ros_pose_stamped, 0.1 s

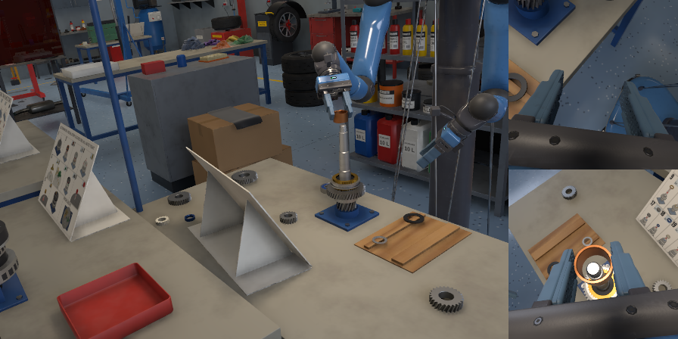R 641 -5 330, 49 59 -64, 76 -65 0, 41. L 423 141 146, 23 -64 -73, -94 -34 0, 68. Base. Camera 1689 749 695, -63 -68 -37, -70 70 -11
right_pose: {position: {x: 0.6407, y: -0.0049, z: 0.3303}, orientation: {x: -0.822, y: -0.381, z: -0.383, w: 0.179}}
right_gripper: {position: 0.0412}
left_pose: {position: {x: 0.4233, y: 0.1407, z: 0.1462}, orientation: {x: 0.762, y: -0.532, z: 0.301, w: 0.212}}
left_gripper: {position: 0.0682}
base: {forward: 0.0000, left: 0.0000, turn_left: 0.000}

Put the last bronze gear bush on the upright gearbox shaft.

right_pose: {position: {x: 0.6392, y: 0.0012, z: 0.3294}, orientation: {x: -0.821, y: -0.383, z: -0.383, w: 0.181}}
right_gripper: {position: 0.0290}
left_pose: {position: {x: 0.4232, y: 0.1402, z: 0.1464}, orientation: {x: 0.762, y: -0.532, z: 0.301, w: 0.212}}
base: {forward: 0.0000, left: -0.0001, turn_left: 0.000}
